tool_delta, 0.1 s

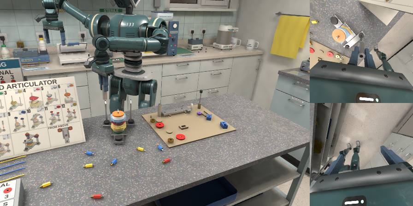R -577 259 1349, 0 100 0, -92 0 40, 110. L -224 390 974, 1 100 1, -72 -1 70, 18. Base. Camera 600, 1 43 90, 100 -3 0

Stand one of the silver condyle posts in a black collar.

R500500500 L499499505500500500482 B500500500
